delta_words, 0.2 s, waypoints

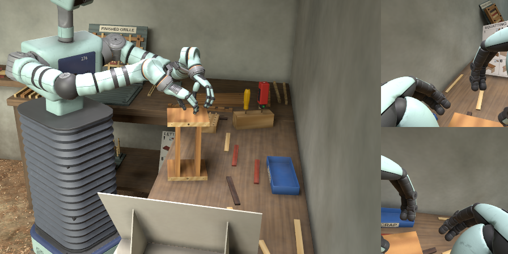R 8 590 1472, 38 89 23, 71 -13 -69, 44, tips 12 11 104, 18 68 106, 4 68 105. L 47 590 1520, -17 90 -40, -79 12 60, 40, tips 12 -13 104, 18 -65 105, 4 -66 106. Base. Camera 893, 1 41 91, 100 -2 0

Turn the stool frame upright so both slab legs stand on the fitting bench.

R right 2 down 1 tipaway 0 open 1t500500500i500500500m500500500 L right 2 down 1 tipaway 0 open 1t500501501i500501500m500500500 B507504533
